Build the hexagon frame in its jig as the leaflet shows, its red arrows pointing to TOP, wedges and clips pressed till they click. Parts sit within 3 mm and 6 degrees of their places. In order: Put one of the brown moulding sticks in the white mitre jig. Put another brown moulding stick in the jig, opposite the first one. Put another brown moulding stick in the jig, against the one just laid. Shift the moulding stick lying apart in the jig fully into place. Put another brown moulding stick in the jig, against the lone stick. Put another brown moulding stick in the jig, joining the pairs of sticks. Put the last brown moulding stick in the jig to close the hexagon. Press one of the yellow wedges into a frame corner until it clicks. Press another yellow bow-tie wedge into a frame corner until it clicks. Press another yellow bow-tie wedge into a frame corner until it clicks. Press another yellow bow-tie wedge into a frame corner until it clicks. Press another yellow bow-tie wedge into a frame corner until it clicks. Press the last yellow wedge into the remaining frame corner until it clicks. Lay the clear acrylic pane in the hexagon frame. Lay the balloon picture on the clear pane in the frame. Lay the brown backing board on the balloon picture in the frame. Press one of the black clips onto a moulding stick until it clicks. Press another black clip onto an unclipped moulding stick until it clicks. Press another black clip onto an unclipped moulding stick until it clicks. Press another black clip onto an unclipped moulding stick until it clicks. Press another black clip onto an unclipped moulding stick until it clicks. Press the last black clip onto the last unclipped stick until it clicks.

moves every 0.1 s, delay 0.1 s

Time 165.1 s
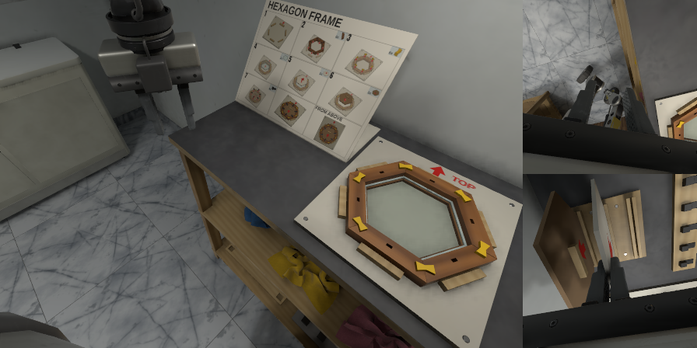C548 R666569278500600500430500429004e631528216 L470560332500600500597500526038e403512305

R500481500
R500481500500500501500
R499483500
R497489501499500501500
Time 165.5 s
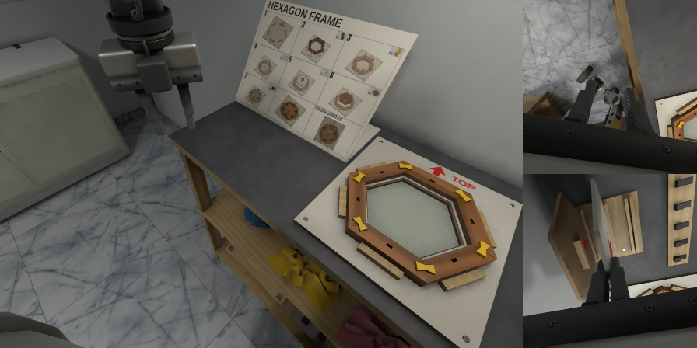C548 R666562278499600500430500429004e631527218 L470560332500600500597500526038e403512305

R493494503498500501500
R484498507497500503500
R475500510496500504500
R467500514495500505500e500498511 Le500501500
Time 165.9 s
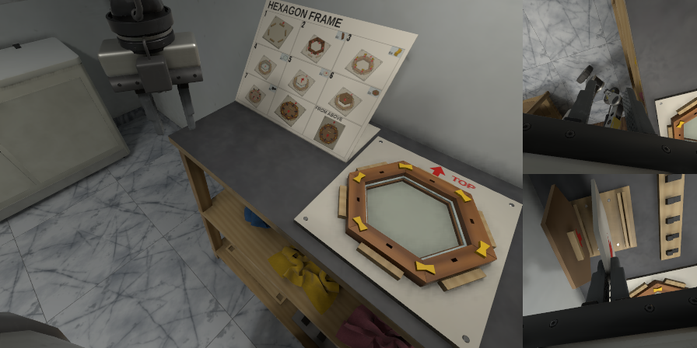C548 R661559280496600496430495429004e631527221 L470560332500600500597500526038e403512305

R459499518495500505500
R455499520495500505500
R453500520495500505500
R452500520495500505500e497496520 Le500500500
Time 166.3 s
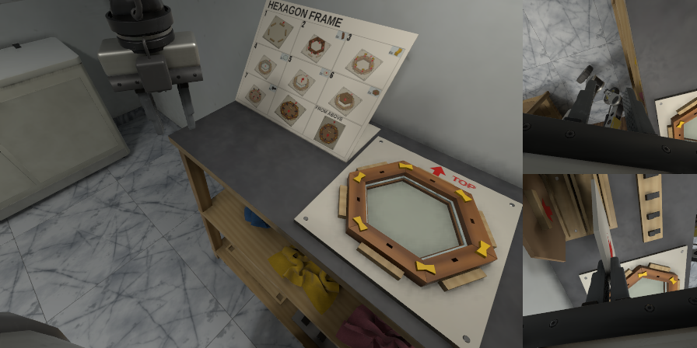C548 R643559288489599489430485430004e631526227 L470559332500600500597500526038e403512305

R452500521495500505500e496495523
R453499521495500506500e494494525
R453500521495500506500e493490526
R453499521496501505500e492487525
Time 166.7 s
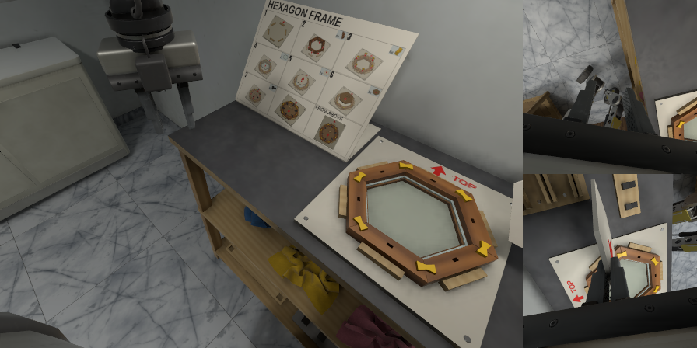C548 R622558298482596481432473432004e629524237 L470559332500600500597500526038e403512305

R452499521496500505500e490485526
R453500521495500505500e488491528
R453500521495500505500e486497530
R454505520495500505500e484501531
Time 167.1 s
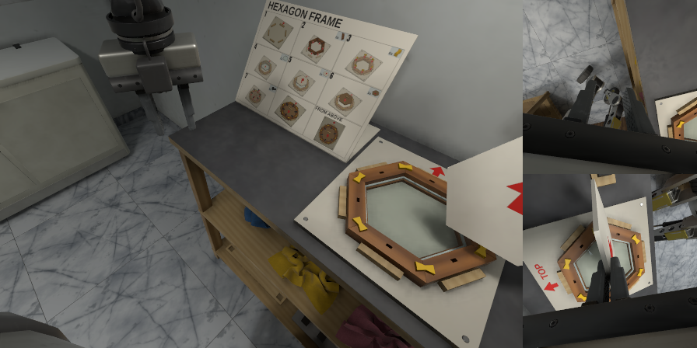C548 R601559307475593474434464434004e625520249 L470560332500600500597500526038e403512305

R456510519495500505500e483504530
R462515517495500505500e484506525
R469518513496501505500
R479514508497501504500
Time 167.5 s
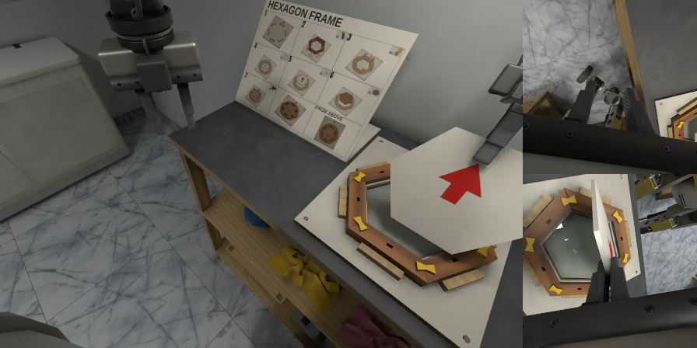C548 R584563315469589468437455437004e618520263 L470559332500600500597500526038e403512305

R488509505498500503500
R495504503
R499501501
hold
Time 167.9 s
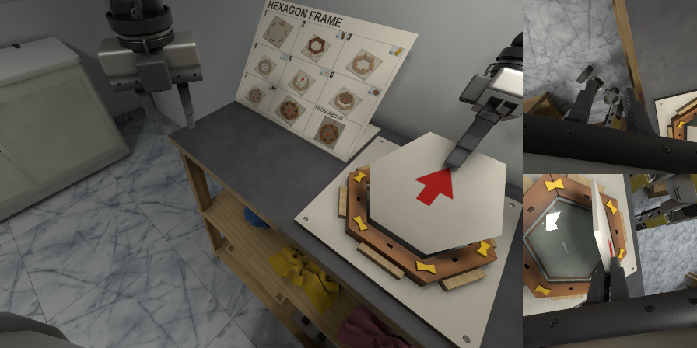C548 R578567317465587465439450439004e615523267 L470559332500600500597500526038e403512305

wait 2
R500501500499500500500
R499502500
R499504500
R500505500
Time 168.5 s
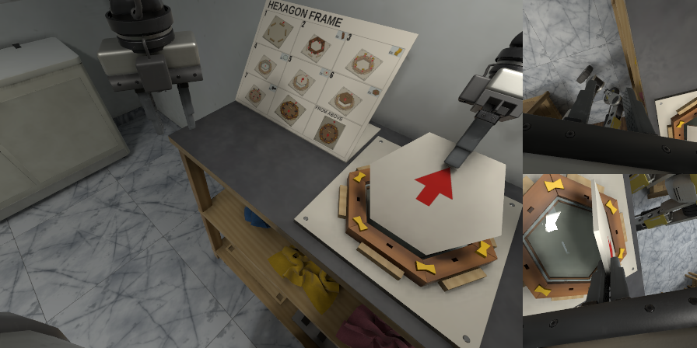C548 R578568317465586464439450439004e615523267 L470559332500600500597500526038e403512305

R500506500
R500506500
R500506500
R500505500
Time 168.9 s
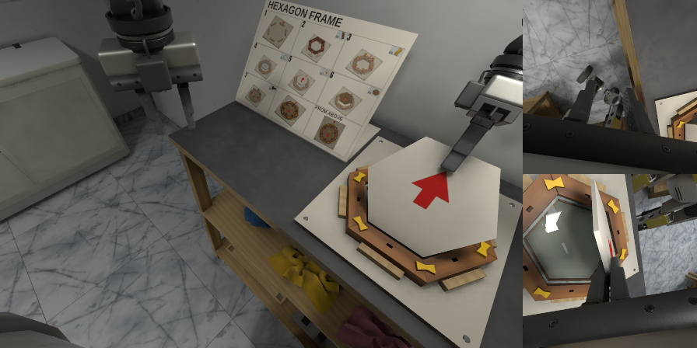C548 R578570317465586464439450439004e615524267 L470559332500600500597500526038e403512305

R500504500
R500503500
hold
hold
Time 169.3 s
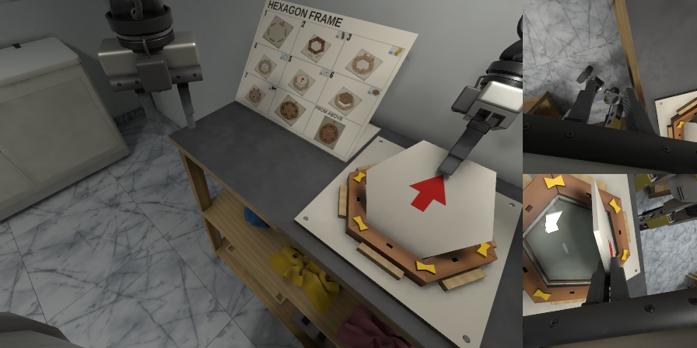C548 R578572318465586464439449439004e615525267 L470559332500600500597500526038e403512305

R500499499
R500499499500500500517
R500499500
hold
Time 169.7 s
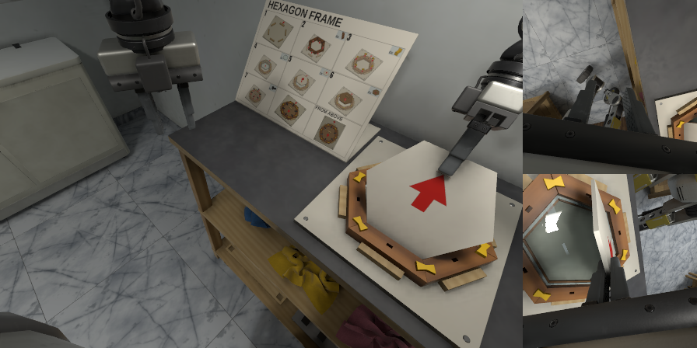C548 R578572317464586464439449439018e615525267 L470559332500600500597500526038e403512305

hold
R501500501500500499511
R504506504502500498500
R507513507503500497512
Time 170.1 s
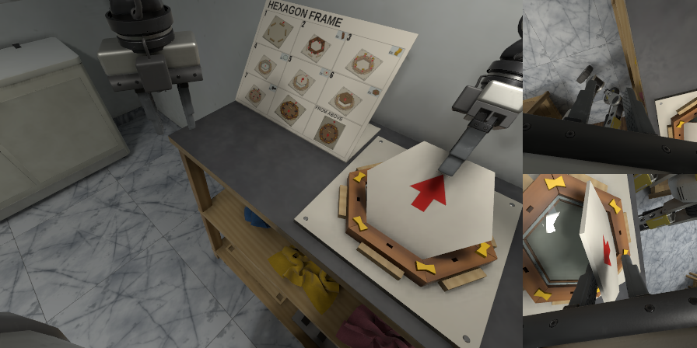C548 R578572318465587464438450439032e615525267 L470559332500600500597500526038e403512305

R509519509504500496500
R510522511504500496511
R511525511504500496500
R510528511504500496500
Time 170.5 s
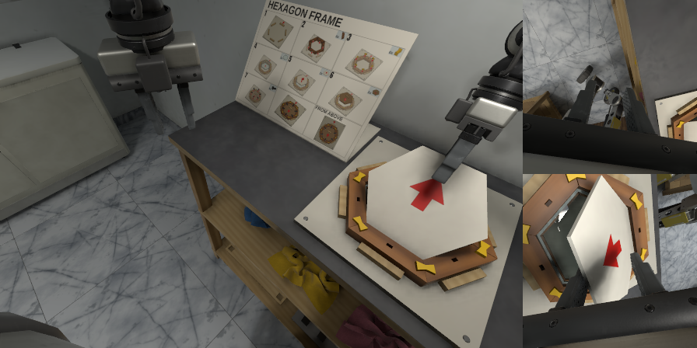C548 R582580322470590469436457436055e614527268 L470559332500600500597500526038e403512305

R510530510504500496500
R509529509504500496500
R509520510503500498500
R509510510
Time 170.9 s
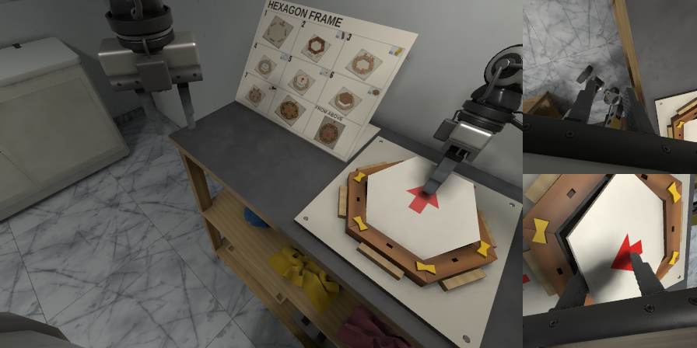C548 R587593326476593474434464434055e613532270 L470559332500600500597500526038e403512305

R506508506
R502510502
R502507501
R502502502
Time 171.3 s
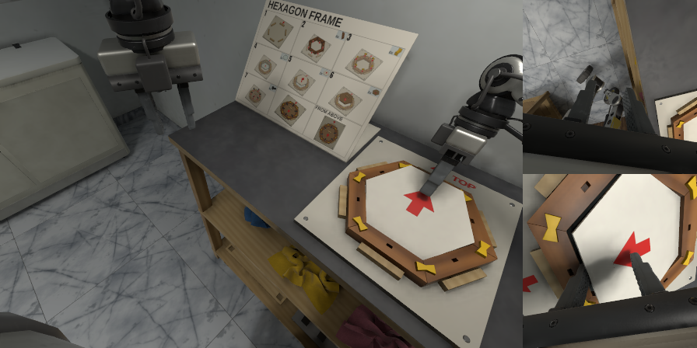C548 R589596328475594475434465434055e611534272 L470559332500600500597500526038e403512305

R503500503
R503500503
R503500503
R503499503
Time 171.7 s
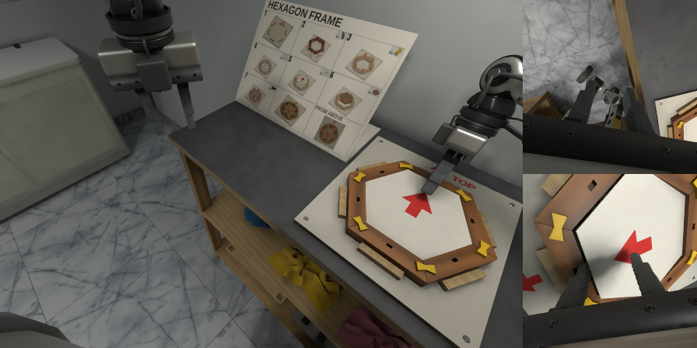C548 R590597330475594475434465434055e610534272 L470559332500600500597500526038e403512305

R502496503
R501492501
R501485500
R504478498501500499474
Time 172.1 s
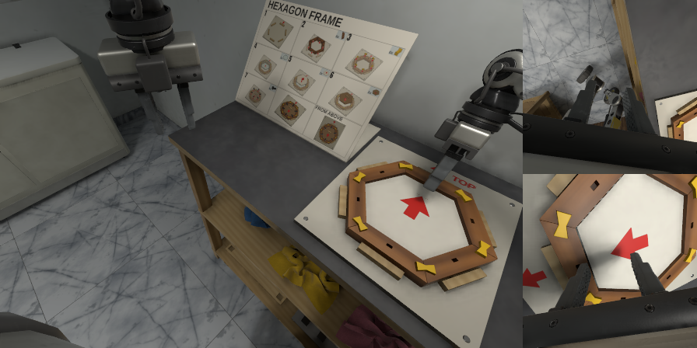C548 R591595330476594475434465434055e609533273 L470559332500600500597500526038e403512305

R511473495501500498500
R520470491502500498500
R529469486503500498500
R536469483503500497500
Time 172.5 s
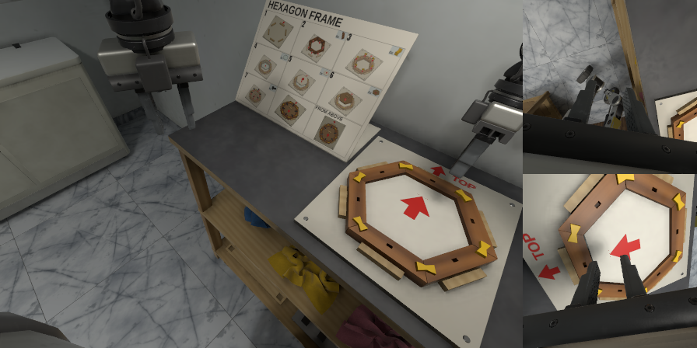C548 R598582328478595478433469433029e613528269 L470559332500600500597500526038e403512305

R539469481503500497500
R540469481503500497500
R540469481503500497500e512483477
R540470481503500497500e510484479
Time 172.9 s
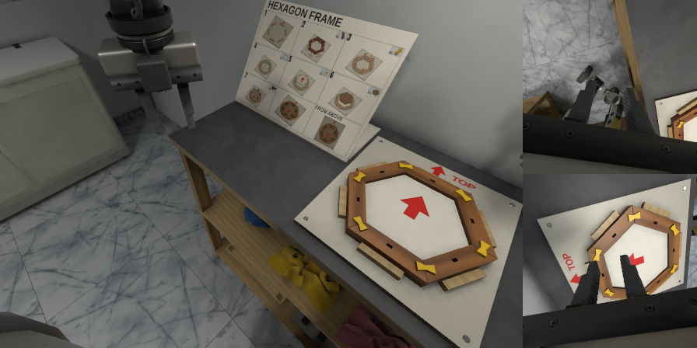C548 R612570320482597482432474432029e621522258 L470559332500600500597500526038e403512305

R540474480502500497500
R540479480503500497500
R540487481503500496500
R540493481503500496500
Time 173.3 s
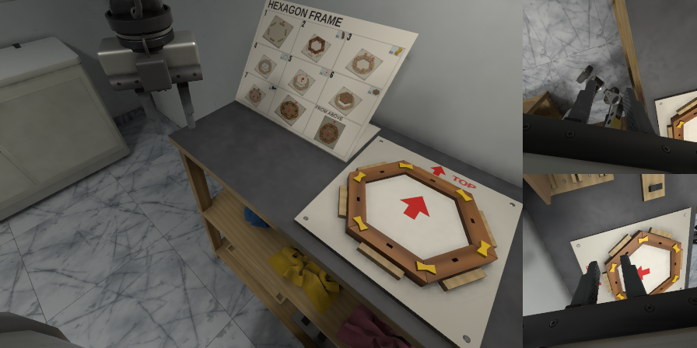C548 R632558310487598487430482430029e625517249 L470559332500600500597500526038e403512305

R540497481503500497500
R540499481503500497500
R540500481503500497500
R540501481503500497500
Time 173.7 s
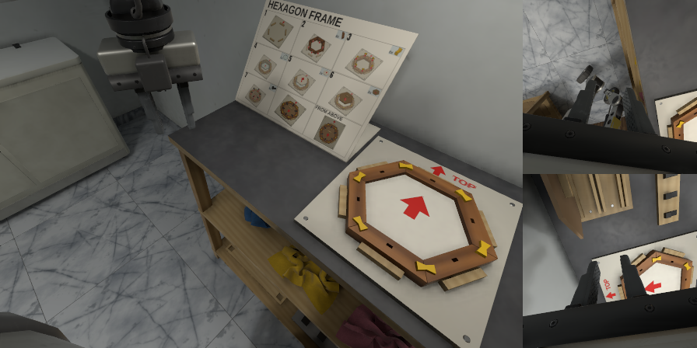C548 R650557301492599492430488430029e628517241 L470559332500600500597500526038e403512305

R540501481503500496500
R540500482503500496500
R537501483503500497500
R532502485503500497500
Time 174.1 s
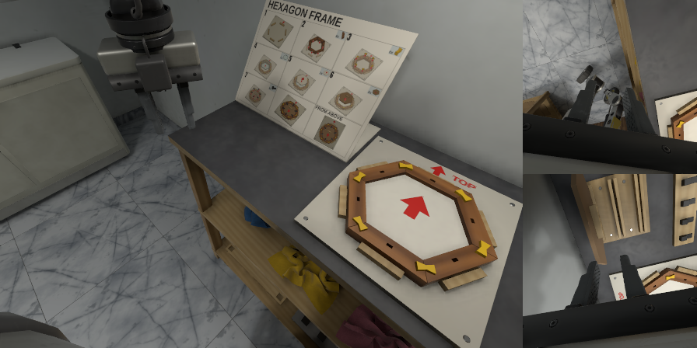C548 R668557293496600497429495429029e629518238 L470559332500600500597500526038e403512305

R524505489502500497500
R515506494502500498500
R507504497
hold
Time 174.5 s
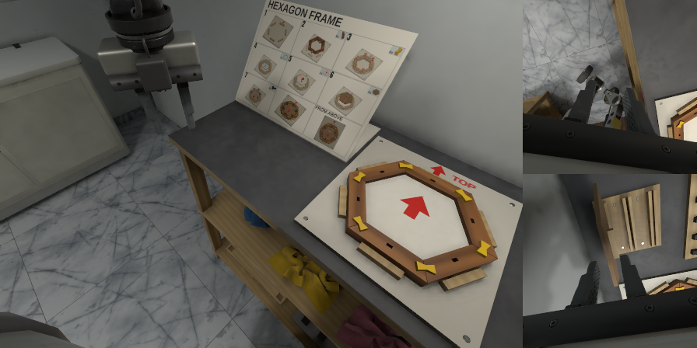C548 R677559289499600500429500429029e629518237 L470559332500600500597500526038e403512305

hold
hold
R500514501
R499526502
R500524501
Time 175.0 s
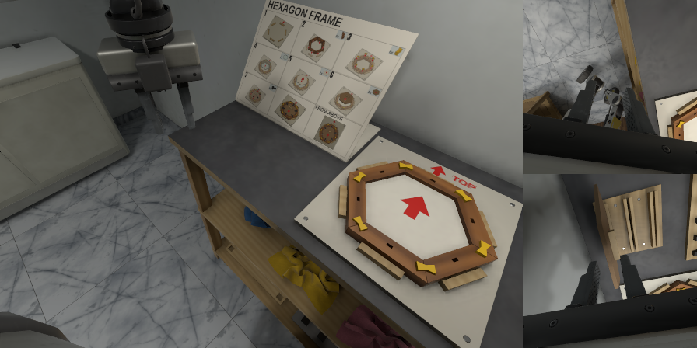C548 R677561289500600500429500429029e629519236 L470559332500600500597500526038e403512305

R500516501
R500510500
R500506500
hold
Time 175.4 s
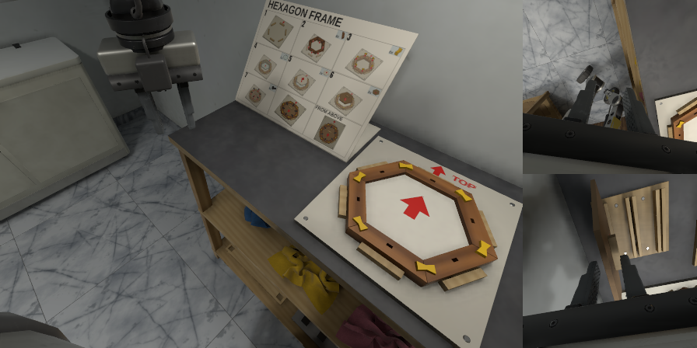C548 R677569289500600500429500429029e630522235 L470559332500600500597500526038e403512305

hold
R500500500500500500471
hold
hold
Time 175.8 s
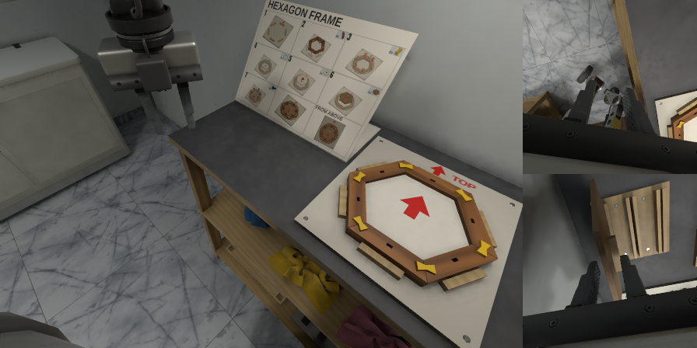C548 R677570289500600500429500429028e630522235 L470559332500600500597500526038e403512305

hold
hold
R499496500
R499492500
R500485500
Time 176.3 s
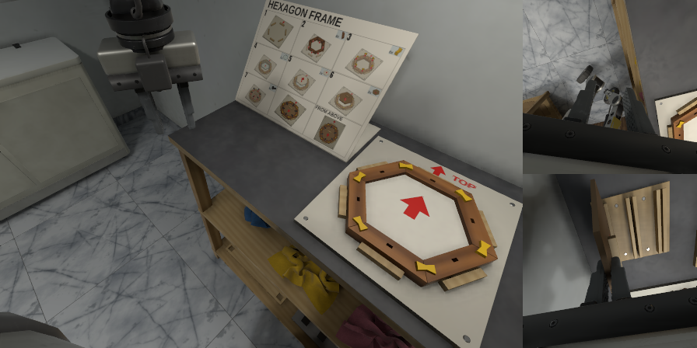C548 R677569289500600500429500429006e630522234 L470559332500600500597500526038e403512305

R500480500
R500479500
R499482500
R495489501499500500500
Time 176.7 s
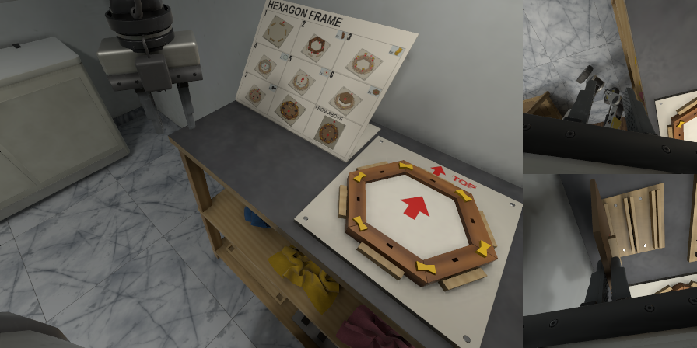C548 R677562289500600500429500429006e629520236 L470559332500600500597500526038e403512305

R490495502498500501500
R480498505496500503500
R469499508496500505500e500496499
R459500510496500505500
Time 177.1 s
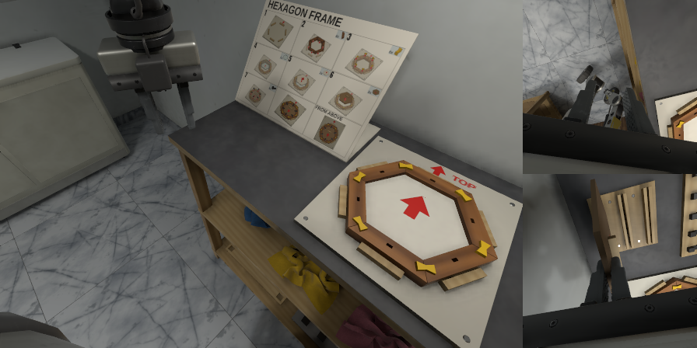C548 R672559290498600497429496429006e629519237 L470559332500600500597500526038e403512305

R453500511496500505500
R449500513495500505500
R447499515495500505500
R446499514495500505500
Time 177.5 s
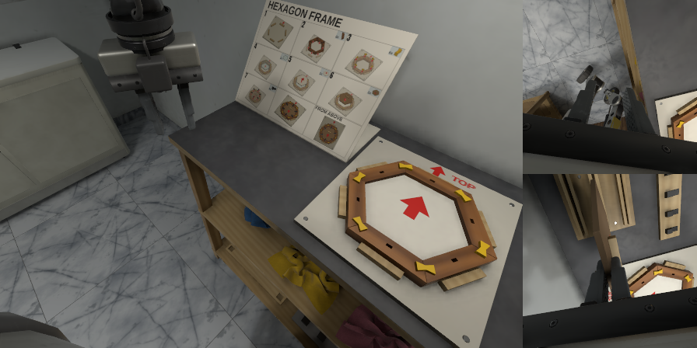C548 R652559295491599490430486430006e629519236 L470560332500600500597500526038e403512305

R447499514495500505500
R447499514496500505500
R447500514496500505500
R447499514495500505500
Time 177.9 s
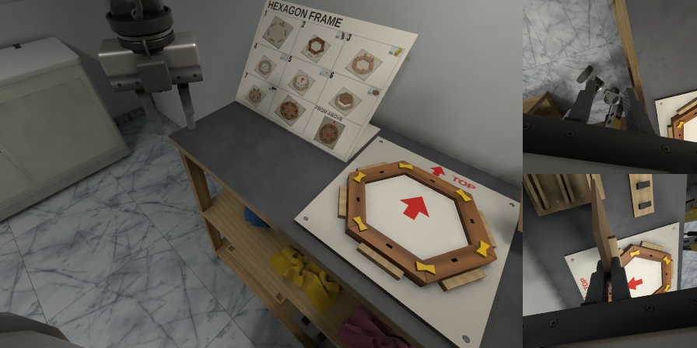C548 R629559302484597483431477431006e628519241 L470560332500600500597500526038e403512305

R447499515495500505500e491496521
R447499514496500505500e490495523
R447499514496500505500e489499523
R448502514495500505500e486500527
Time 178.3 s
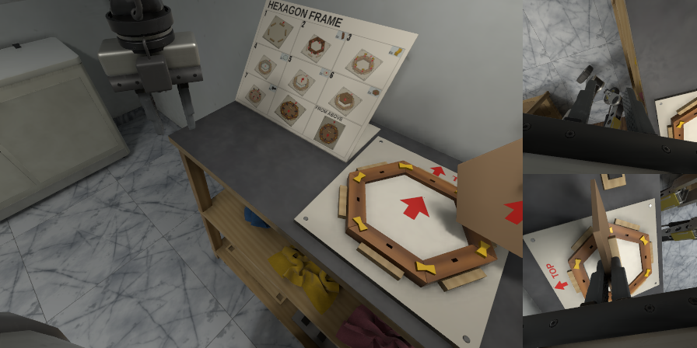C548 R605559308477594477433467433006e625518250 L470560332500600500597500526038e403512305

R451506514495500505500
R457512511496500504500
R465516508496500504500
R477513506497500504500
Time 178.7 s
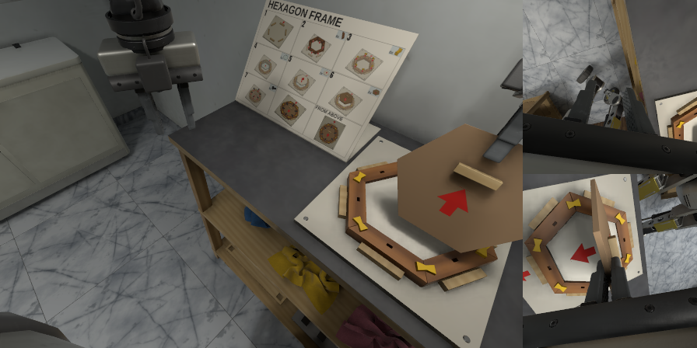C548 R584562314471591470436458436006e619519261 L470559332500600500597500526038e403512305

R487509504498500503500
R494504501
R498501500
hold
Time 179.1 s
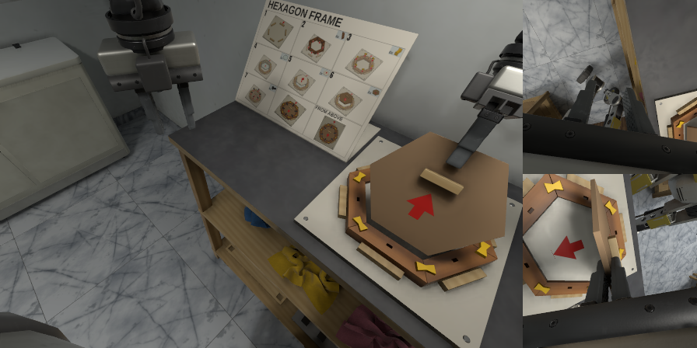C548 R577566316467588467438453437006e616521265 L470559332500600500597500526038e403512305

hold
R500500500
R500501500500501501500
R500503500
R500504500
R500505500
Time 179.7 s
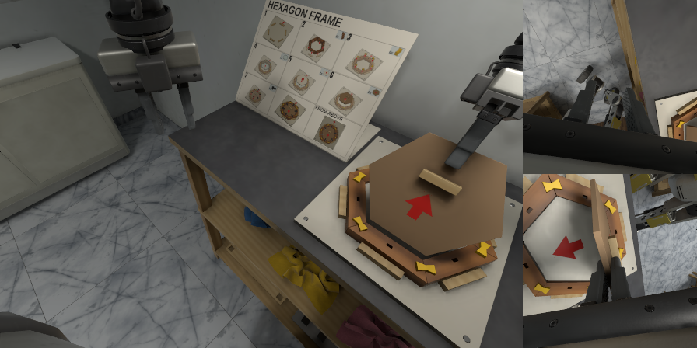C548 R577567316466588467437453438006e616522265 L470559332500600500597500526038e403512305

R500506500
R500506500
R500505500
R500503500
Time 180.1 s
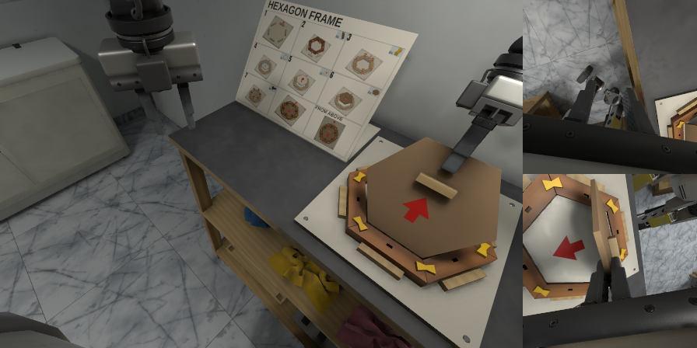C548 R577569316466588467437453438006e616523265 L470559332500600500597500526038e403512305

R500502500
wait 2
R500500500
R500500500500500499517
hold
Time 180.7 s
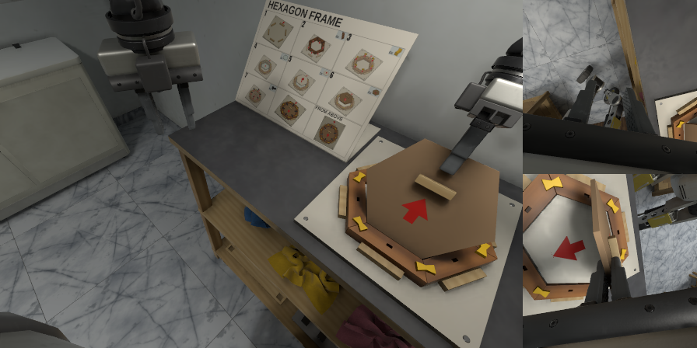C548 R577570316466588467438453438006e616523265 L470559332500600500597500526038e403512305

hold
hold
R500500500500500500518
R503505503501500499500
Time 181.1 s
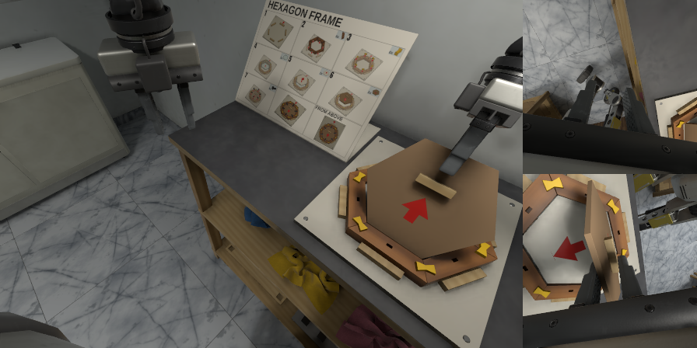C548 R577570316467588467437453438023e616523265 L470559332500600500597500526038e403512305

R506512506502500498519
R508517508503500498500
R509520509503500498518
R509524509502500498500
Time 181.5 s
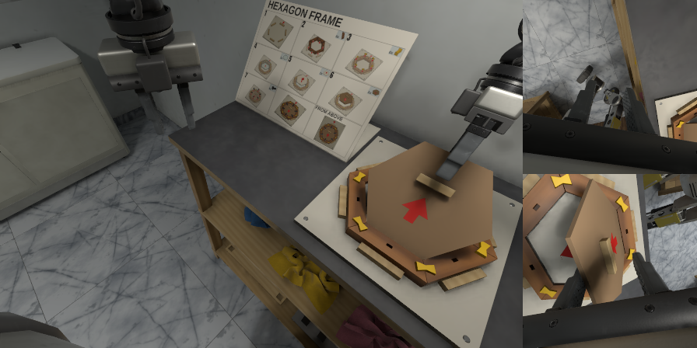C548 R579573318468590469436455437060e616524266 L470559332500600500597500526038e403512305

R508527509502500498500
R508530508502500497500
R509530509503500497500
R510523511
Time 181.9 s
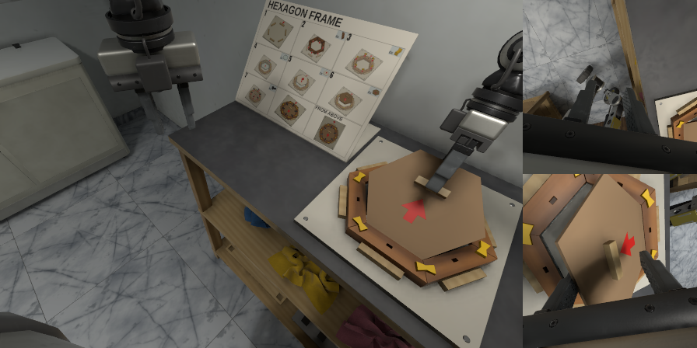C548 R583586322472592472435460435079e614529268 L470559332500600500597500526038e403512305

R511515511
R507511507
R502510502
R501507501
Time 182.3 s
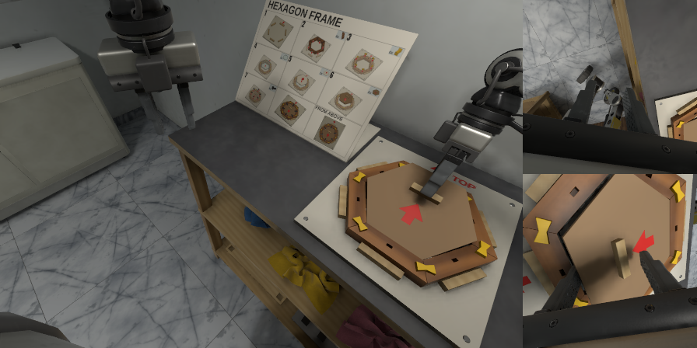C548 R587594326473593473434462435078e612532270 L470559332500600500597500526038e403512305

R501502501
R502500503
R503499504
R504499504
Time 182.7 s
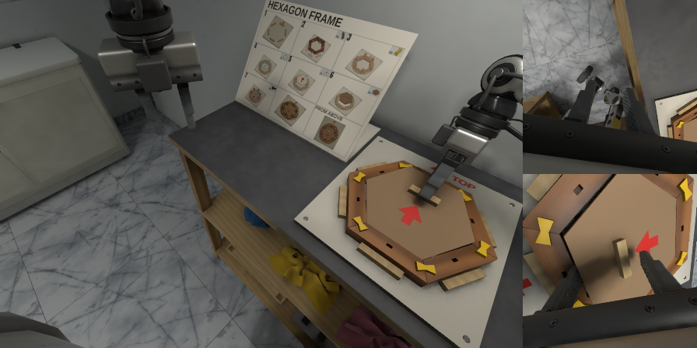C548 R588596327473593474434462435078e611533271 L470559332500600500597500526038e403512305

R504499503
R502494502
R501489500
R502488496
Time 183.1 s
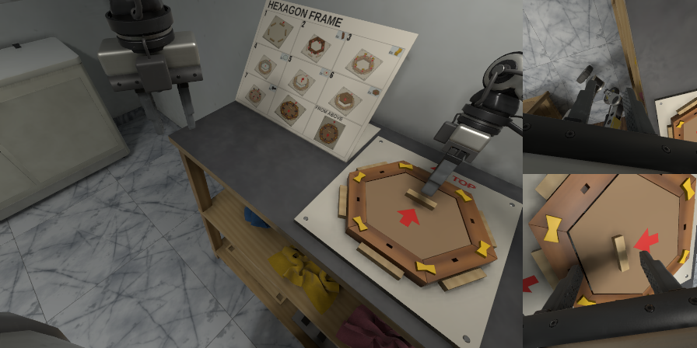C548 R589595329473593474434462435078e610533272 L470559332500600500597500526038e403512305

R505490489500500500460e510491491
R511494475500500500460
R517498462500500500466
R522500454
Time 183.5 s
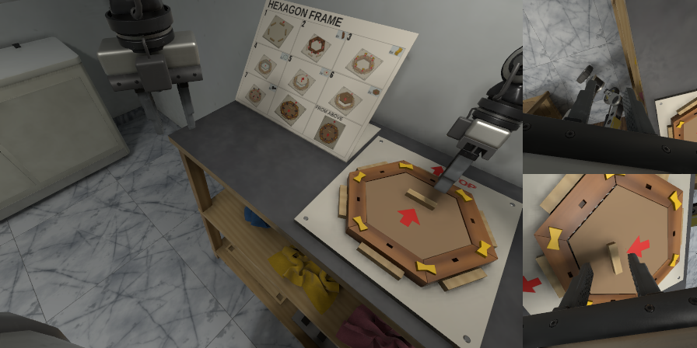C548 R592590323474593474434463435038e616529266 L470559332500600500597500526038e403512305

R523500451500500500500
R523501450503500497500
R524503450505500494500
R525504451506500493500
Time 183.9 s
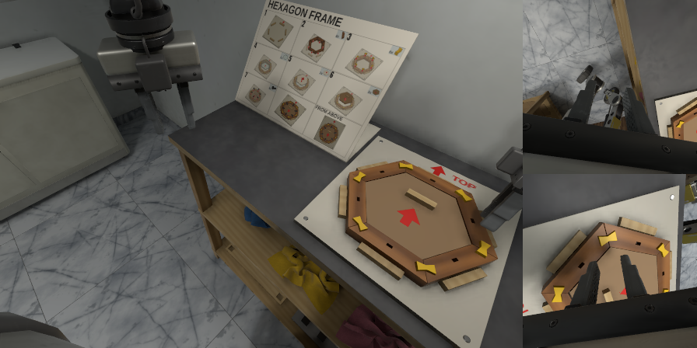C548 R601590302476594476433466434030e627529245 L470559332500600500597500526038e403512305

R525504451507500493500
R525504452508499493500
R524505452508499492500
R524505453507500492500
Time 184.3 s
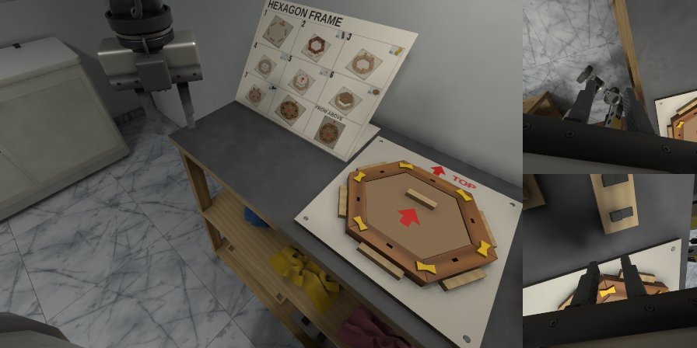C548 R612592280486598487431481430030e631529217 L470559332500600500597500526038e403512305

R522504456507500492500
R517502467506500494500
R511501480504500496500
R505501491502500498500
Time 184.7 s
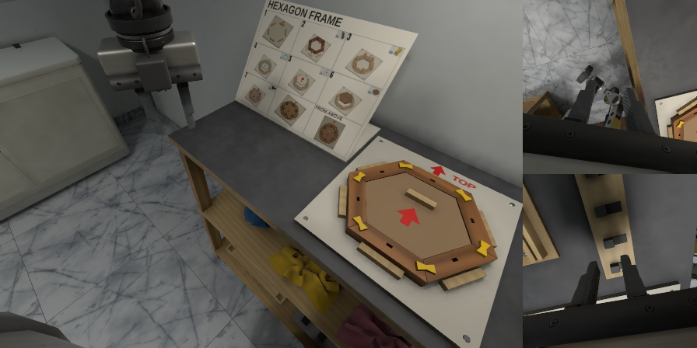C548 R621594262498600498430497429030e626528192 L470559332500600500597500526038e403512305

R502501497500500499500
hold
hold
R499513501
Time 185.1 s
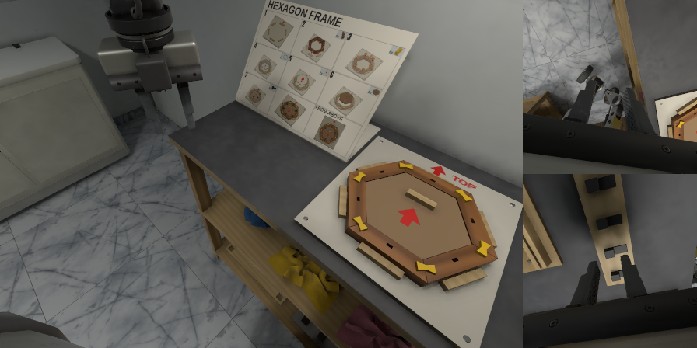C548 R622594259500600500430500429030e624528188 L470559332500600500597500526038e403512305

R499525501
R500524501
R500516500
R500510500
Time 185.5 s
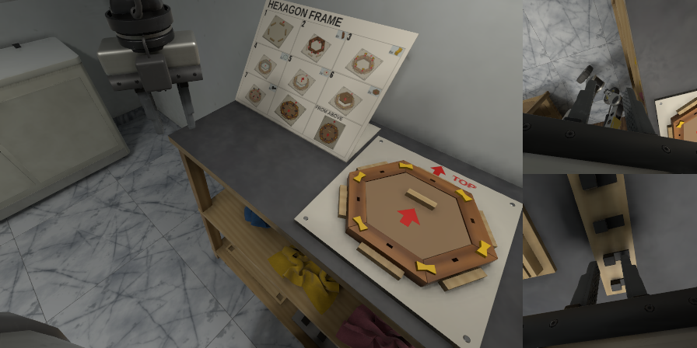C548 R622602260500600499430499429030e625528190 L470559332500600500597500526038e403512305

R500506500
R500503500
hold
hold
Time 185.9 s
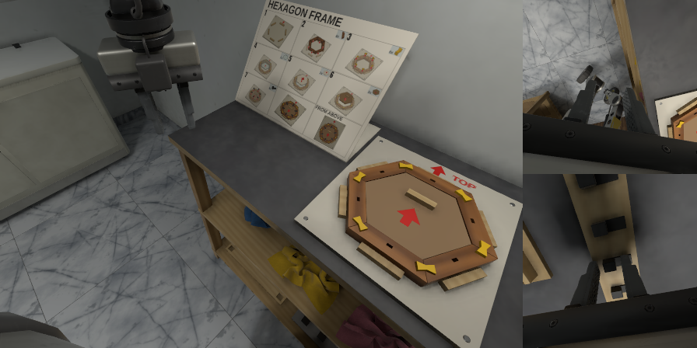C548 R622605260500600500430500429030e626528191 L470559332500600500597500526038e403512305

R500500500500500500470
hold
hold
hold
